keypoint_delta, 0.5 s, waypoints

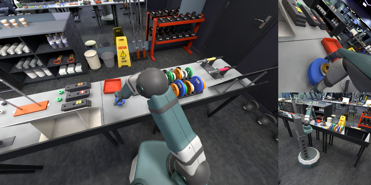R -166 730 473, 0 100 0, -59 0 81, 96, tips 15 -10 124, 22 104 125, 4 104 126. Base. Head 11 53. Camera 1543, 0 79 61, 100 0 0

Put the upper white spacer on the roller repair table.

R521425519485500513516500487t500514501i499486501m500489500 B500500500
